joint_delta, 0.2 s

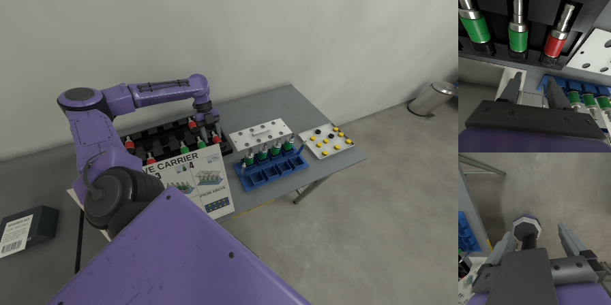R joints 130 75 69 98 -26 -136 93, 459 -420 332, 0 0 -100, -33 -95 0, 94. L joints 108 82 59 99 -33 -98 -75, 417 378 121, -20 -40 -89, 89 -46 1, 51. Torso joints 824. Base. Head 38 56. Camera 106 44 668, 44 34 -83, 61 -79 0

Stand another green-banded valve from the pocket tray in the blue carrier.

R500501500500499500499500 L452492467356645422369500 B500500500 E499500
